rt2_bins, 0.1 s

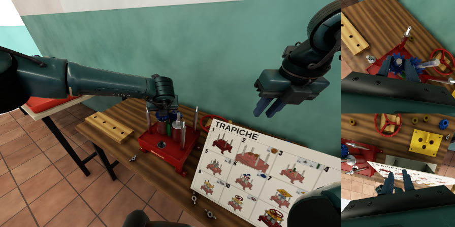R 335 -343 345, 23 -8 -97, -34 -94 0, 24. L 562 -87 240, 64 -8 -76, -13 -99 -1, 36. Base. Head -13 36. Camera 114 -20 552, 79 -18 -59, -23 -97 0

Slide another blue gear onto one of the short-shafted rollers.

0 128 128 128 128 128 128 200 128 128 126 128 128 128 204 128 128 128 128 128
